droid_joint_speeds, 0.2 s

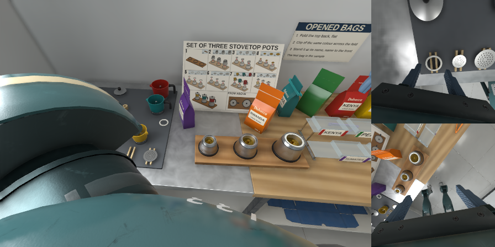R joints 121 17 -99 77 -62 97 -121, 478 -54 376, 0 0 -100, 0 -100 0, 110. L joints 64 135 -114 91 -67 49 -34, -24 668 70, 1 1 -100, 38 -92 0, 58. Torso joints 389. Base. Head 45 47. Camera 86 56 537, 48 48 -73, 71 -71 0

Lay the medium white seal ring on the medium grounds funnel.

[0.00, 0.00, 0.00, 0.00, 0.00, 0.00, 0.00, 0.00, 0.12, -0.16, -0.27, -0.08, -0.04, -0.20, 0.04, 0.47, 0.000, 0.000, 0.000, 0.00, 0.00, 0.00]
